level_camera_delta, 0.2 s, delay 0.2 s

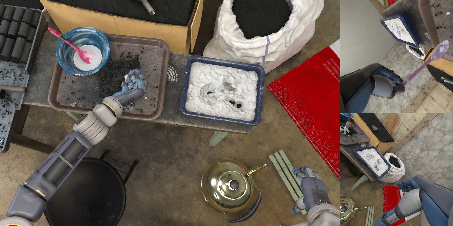R 322 752 -2, 0 100 0, 19 0 98, 81, tips 13 -10 103, 18 89 104, 3 90 105, -11 90 102. L -100 841 347, 4 8 100, -99 -11 5, 0, tips 12 -32 104, 19 -44 105, 4 -43 105, -9 -36 47. Camera 1553, 1 97 26, 100 -1 0

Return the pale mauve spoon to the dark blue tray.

R500500500500500500500 L575495496500511533500t501484493i499509496m500509495r500500500
